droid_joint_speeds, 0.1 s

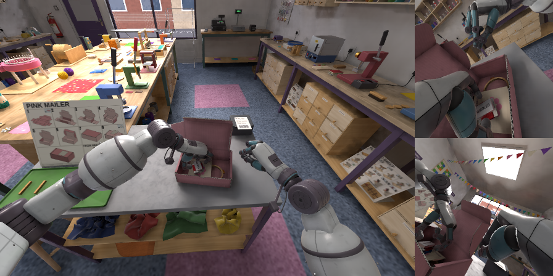R joints 14 23 -1 132 48 -33 -18, 617 -147 139, 68 40 -62, 54 30 78, 0, tips 20 48 154, 25 63 155, 9 54 93. L joints 65 40 -52 111 65 -66 -15, 643 43 34, 5 -1 -100, -37 93 -3, 34, tips 23 -21 137, 23 -95 139, 9 -54 92. Torso joints 482. Base. Head 0 42. Camera 198 0 602, 74 0 -67, 0 -100 0

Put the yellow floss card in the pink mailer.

[0.00, 0.00, 0.00, 0.00, 0.00, 0.00, 0.00, 1.00, 0.000, 0.000, 0.000, 0.000, 0.000, 0.000, 0.000, 0.000, 0.000, 0.13, 0.09, 0.10, 0.22, 0.14, -0.20, 0.15, 0.72, 0.000, 0.000, 0.000, 0.000, 0.000, 0.000, 0.000, 0.000, 0.000, 0.000, 0.000, 0.000, 0.00, 0.00, 0.00]
